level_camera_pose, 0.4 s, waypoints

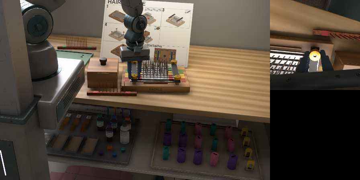R 9 649 1264, 0 100 0, -98 0 -20, 26. Base. Camera 716, 1 49 87, 100 -2 0
R502662566500600500402500480026 B500500500

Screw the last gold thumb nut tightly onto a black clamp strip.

R502662566500600500429500571000
